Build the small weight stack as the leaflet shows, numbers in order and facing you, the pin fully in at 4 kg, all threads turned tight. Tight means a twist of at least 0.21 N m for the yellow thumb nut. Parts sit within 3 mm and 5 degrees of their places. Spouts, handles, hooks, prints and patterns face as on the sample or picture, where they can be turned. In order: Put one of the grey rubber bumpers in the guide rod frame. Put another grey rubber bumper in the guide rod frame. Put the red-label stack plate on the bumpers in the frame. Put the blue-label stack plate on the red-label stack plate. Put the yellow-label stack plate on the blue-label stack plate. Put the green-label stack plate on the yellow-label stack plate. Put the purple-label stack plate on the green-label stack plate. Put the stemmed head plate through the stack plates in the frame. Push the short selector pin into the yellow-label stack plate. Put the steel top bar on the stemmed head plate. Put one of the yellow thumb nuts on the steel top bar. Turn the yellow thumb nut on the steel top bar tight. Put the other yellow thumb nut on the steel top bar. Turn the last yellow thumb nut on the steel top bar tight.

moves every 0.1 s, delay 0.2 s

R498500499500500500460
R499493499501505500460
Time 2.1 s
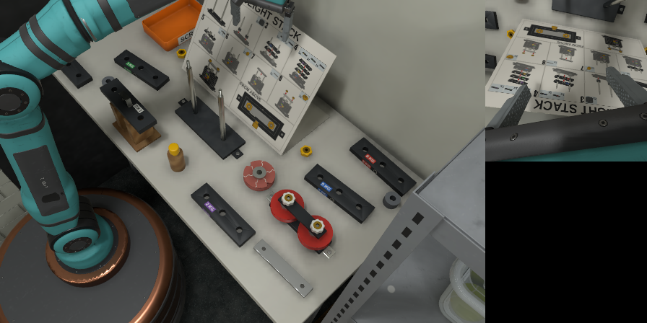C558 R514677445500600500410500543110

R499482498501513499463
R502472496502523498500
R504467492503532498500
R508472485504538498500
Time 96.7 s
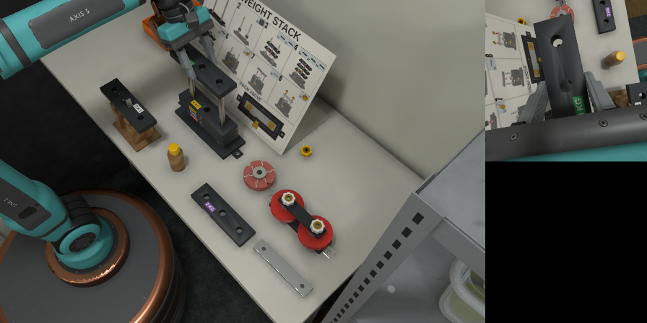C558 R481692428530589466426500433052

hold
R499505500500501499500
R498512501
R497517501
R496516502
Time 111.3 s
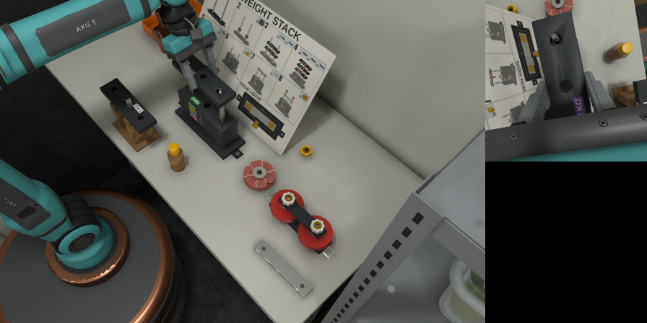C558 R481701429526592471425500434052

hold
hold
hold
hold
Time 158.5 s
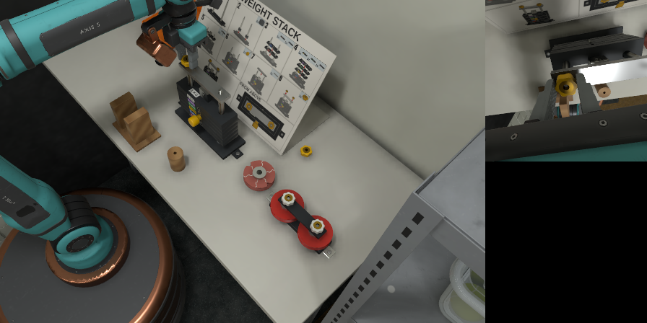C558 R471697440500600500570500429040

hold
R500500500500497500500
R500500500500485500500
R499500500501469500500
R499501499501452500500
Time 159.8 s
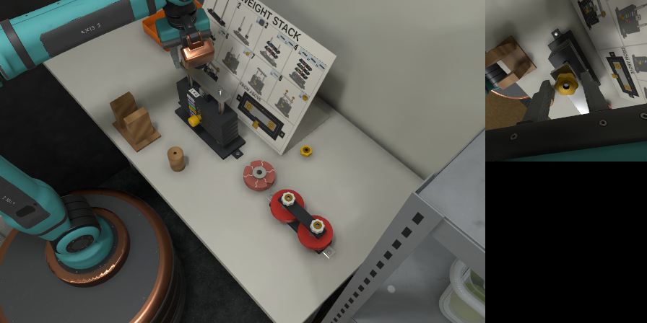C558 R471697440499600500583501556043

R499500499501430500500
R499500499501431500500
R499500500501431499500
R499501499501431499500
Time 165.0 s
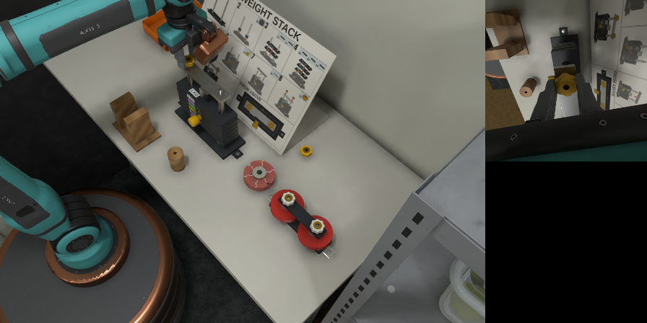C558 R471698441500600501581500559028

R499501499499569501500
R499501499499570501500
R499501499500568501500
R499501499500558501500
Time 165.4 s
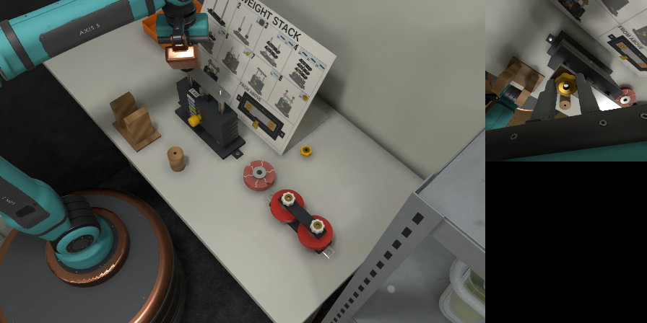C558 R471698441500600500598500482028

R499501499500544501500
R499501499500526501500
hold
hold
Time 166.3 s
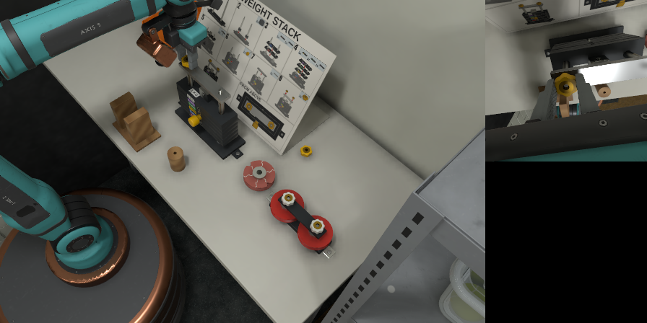C558 R471698441499600500571500429030

R499500499
R499500499501492500500
R499500499501478500500
R499500499501461500500
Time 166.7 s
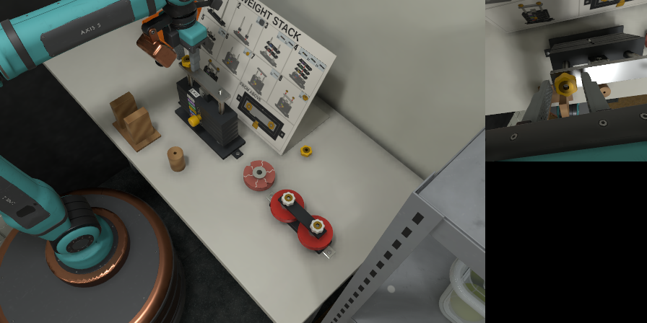C558 R471698440499600500571500430043

R499501499500446500500
R499501499500437500500
R499501500500433500500
R499500500501432500500
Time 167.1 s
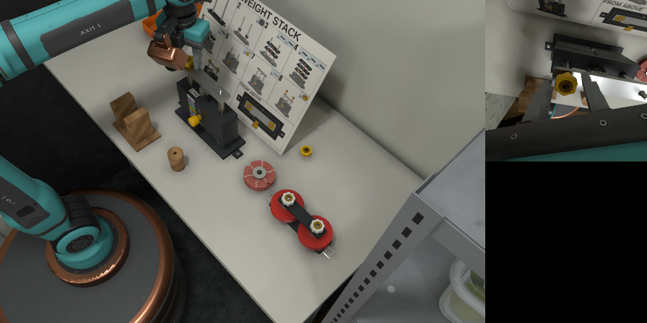C558 R471698440499600500597501477043

R499500500501432499500
R499500499501432499500
R499501499501432499500
R499501499501432500500
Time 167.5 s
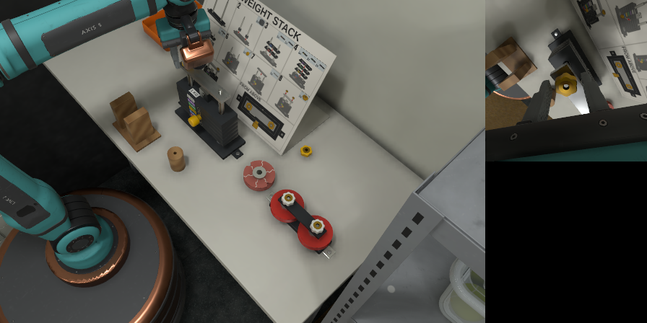C558 R470698441499600500585501553043

R499501499501432500500
R499500499501432500500
R499500499501432499500
R499500499501432499500
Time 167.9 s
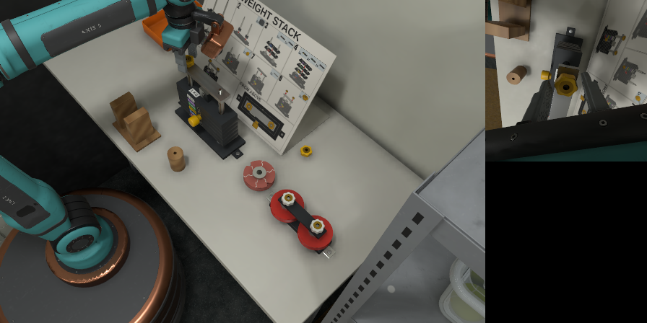C558 R470698440499600500521500598043

R500501499501432499500
R499501499501431500500
R499501499501431500500
R499500499501432500500
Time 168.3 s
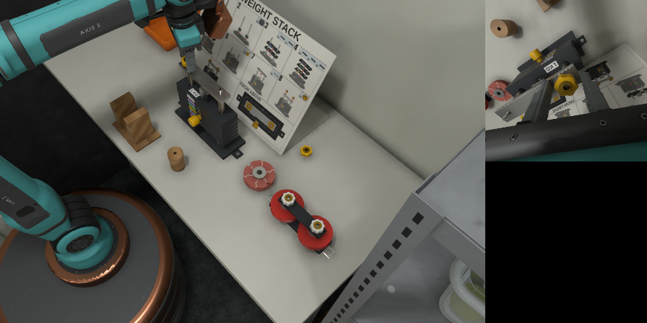C558 R471698440499600500445499583043

R499500499501432500500
R500500499501432500500
R499501499501432500500
R499501499501432499500
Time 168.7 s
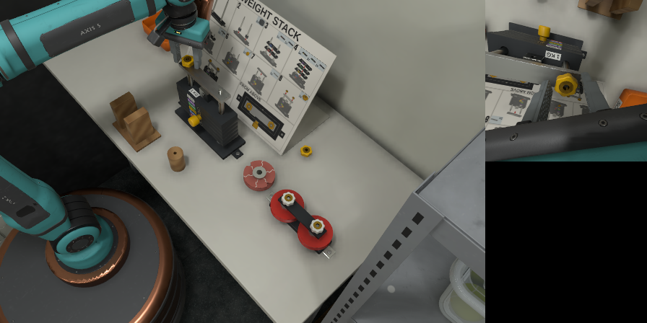C558 R470698440499600500402499518043

R499501499501432499500
R499500500500431499500
R500500500500432500500
R499500500500438500500
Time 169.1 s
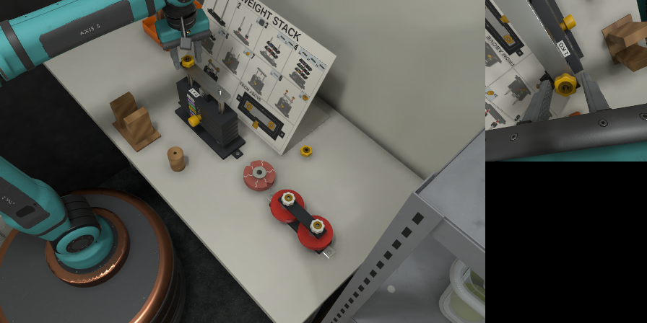C558 R470698440500600501418500442043

R499501499500450500500
R499501499500466500500
hold
hold
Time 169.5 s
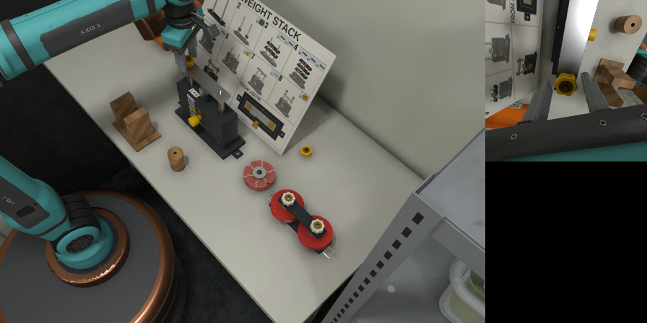C558 R470698440499600500469500405043

R499500499500499500500
R499500499500500500478
hold
hold
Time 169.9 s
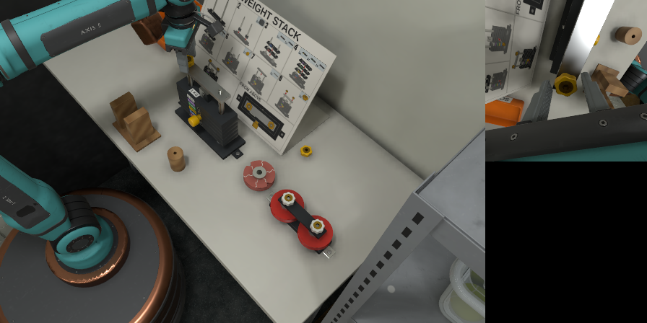C558 R470698440499600500474500403043

hold
R499501499500508500500
R499501499500521500500
R499501499500538500500
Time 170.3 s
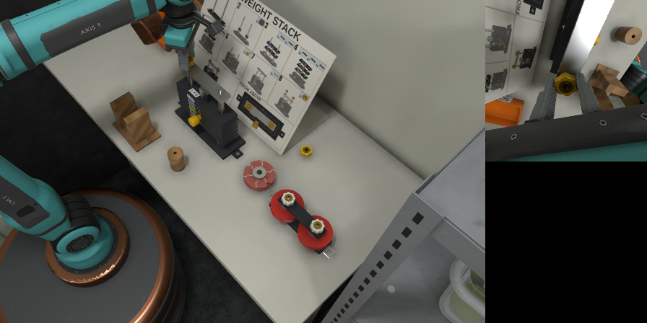C558 R471698440499600500473500404030

R499501499500552500500
R499501499500561500500
R499501499499565500500
R499501499499566500500
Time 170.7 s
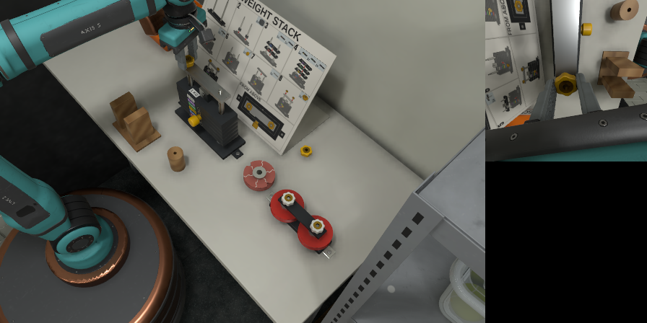C558 R471698441499600501428500430030

R499501499499567501500
R499501499499567501500
R499501499499567501500
R499501499499566501500
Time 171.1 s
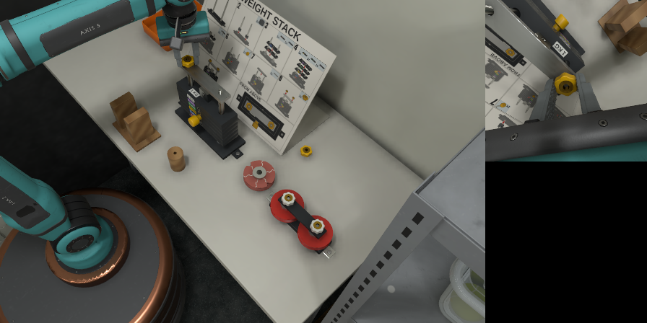C558 R471698441500600501400500501030

R499501499500566501500
R499501499500566501500
R499501499500567501500
R499501499500567501500
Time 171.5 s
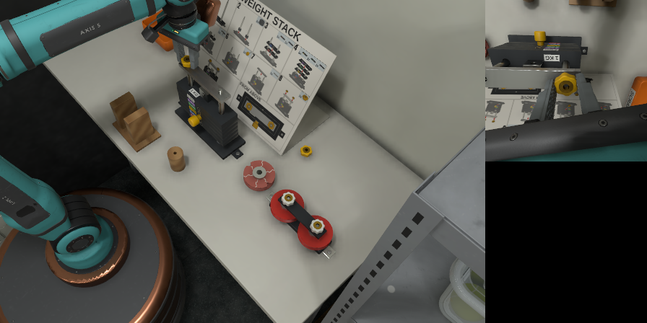C558 R471698441500600500429500571030

R499501499500567501500
R499501499500566501500
R499501499499566501500
R499501499499567501500
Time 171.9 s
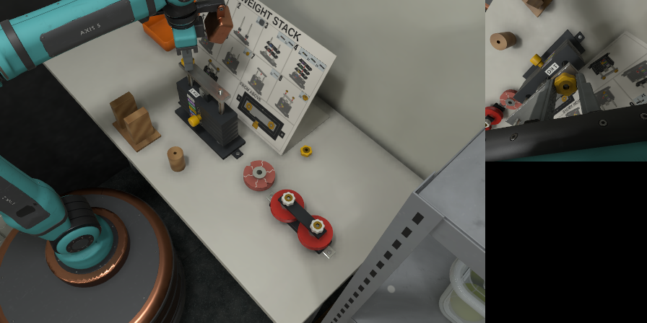C558 R471698440500600501499499600030

R499501499499567501500
R499501499499567501500
R499501499499566501500
R499501499499566501500
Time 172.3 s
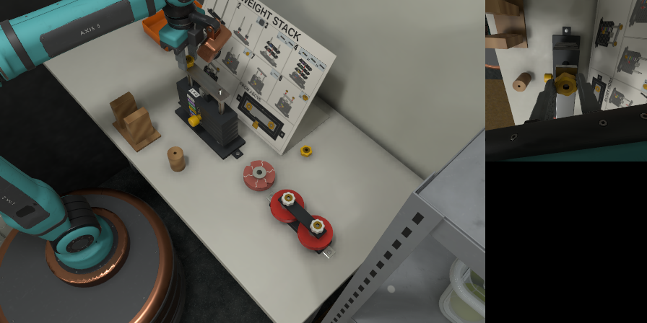C558 R471698440500600501570500571030

R499501499499566501500
R499501499499560502500
R499501499499549502500
R499501499499533502500
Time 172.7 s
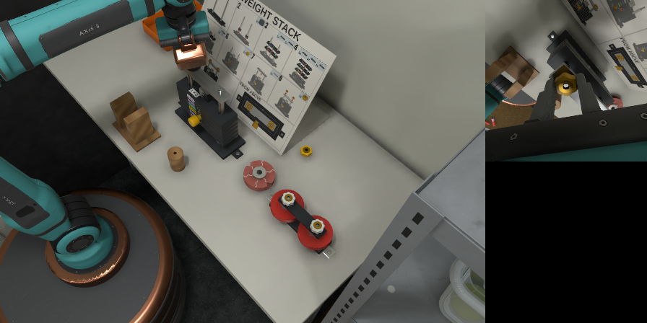C558 R471698440500600501600500503030

R499501499500518501500
hold
hold
hold
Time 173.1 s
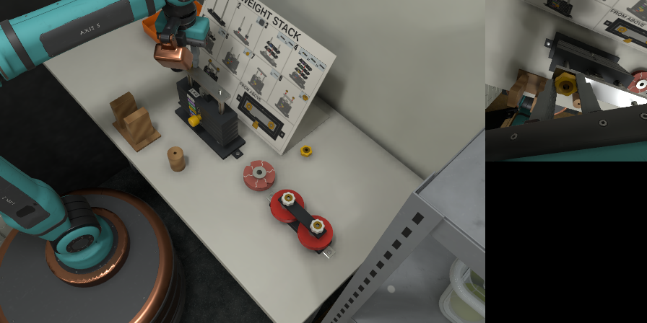C558 R471698440500600500597500474030

R499501499500500501513
hold
hold
hold
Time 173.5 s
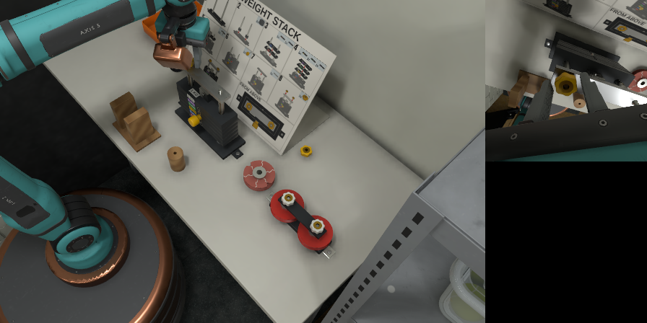C558 R471698440499600500596501474043

R499500499500497500500
R499501499501485500500
R499501499501470500500
R499501499501452500500
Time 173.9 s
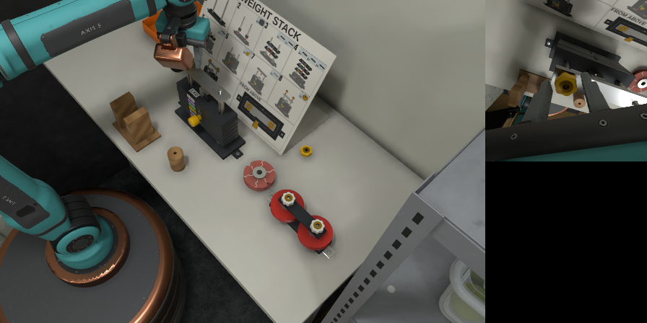C558 R471698440499600500597501478043

R499500500500440499500
R499500500500433499500
R499500500501431499500
R499501499501430500500
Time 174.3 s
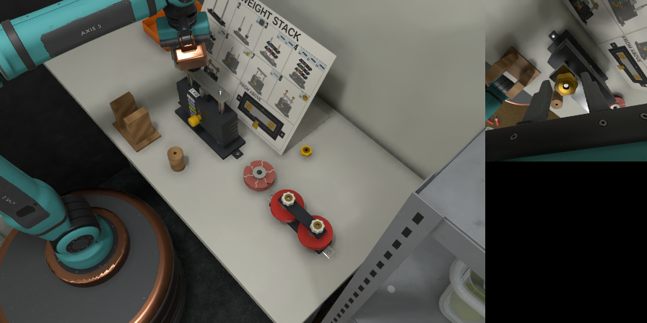C558 R471698440499600500592501539043

R499501499501430500500
R499501499501430500500
R499500499501431499500
R499500499501431499500
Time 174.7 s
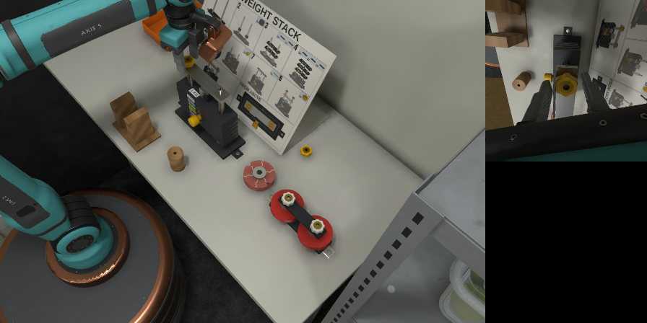C558 R470698440499600500535500594043

R499500499501431499500
R499501499501430500500
R500501499501430500500
R500501499501430500500
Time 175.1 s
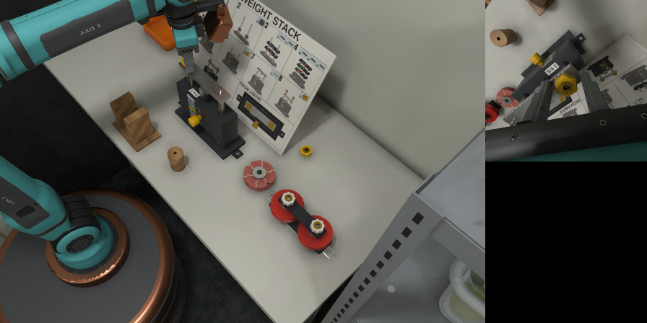C558 R470698440499600500456499590043

R499500499501431500500
R499500499501431500500
R499500499501431499500
R499501499501430499500
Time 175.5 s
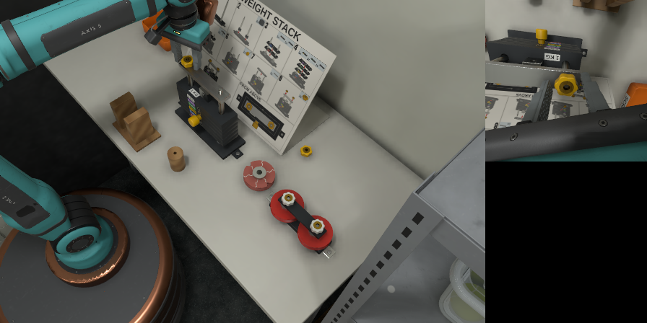C558 R470698440499600500404499529043

R499501499501432499500
R499501500500443500500
R499500500500457500500
R499500500500475500500
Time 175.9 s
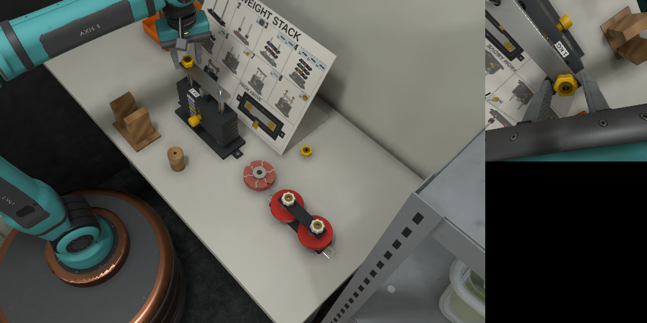C558 R470698440500600501412500453043

R499500499500488500500
hold
R500501499500500500475
hold
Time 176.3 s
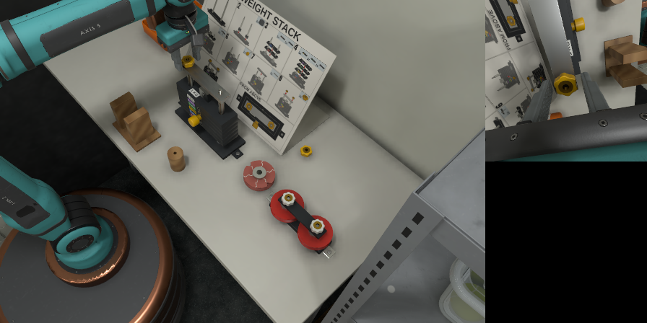C558 R470698440499600500424500435043

hold
hold
R499501499500502500500
R499501499500514500500
R499501499500529500500
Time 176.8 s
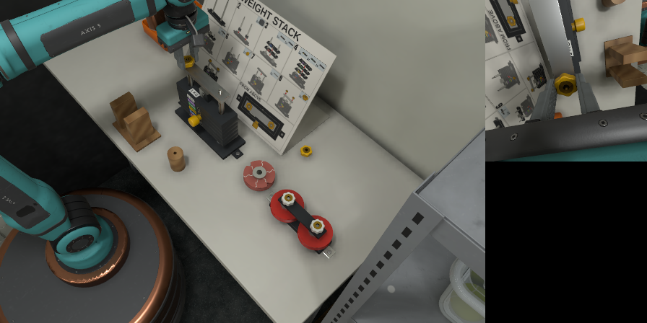C558 R471698440499600500424500435029

R499501499500547500500
R499501499499558500500
R499501499499565501500
R499501499499567501500
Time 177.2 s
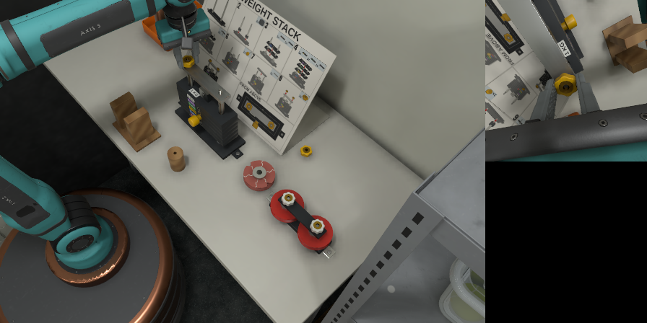C558 R471698440500600501403500474029

R499501499500567501500
R499501499500567500500
R499501499500567500500
R499501499500568500500
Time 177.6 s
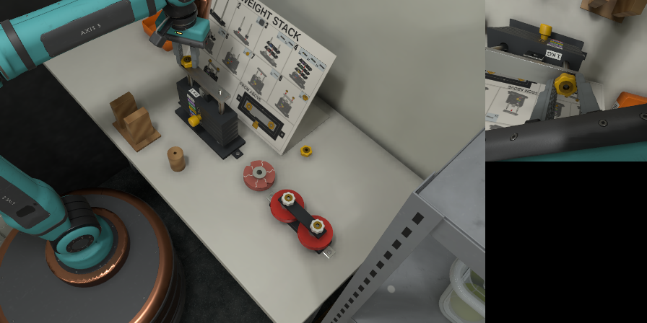C558 R471698440499600500413499550029

R499501499500568501500
R499501499499568501500
R499501499499567501500
R499501499499567500500
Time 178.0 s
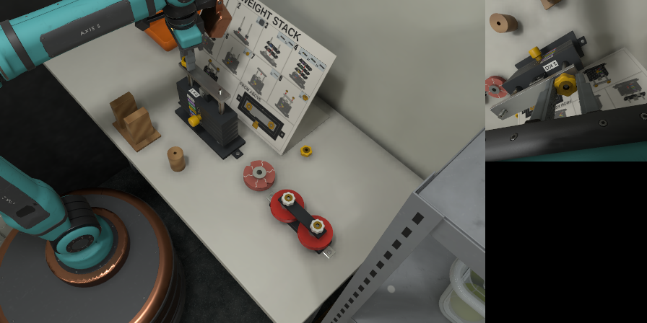C558 R471698440499600501475499597029

R499501499499567500500
R499501499499566500500
R499501499499556501500
R499501499499544501500
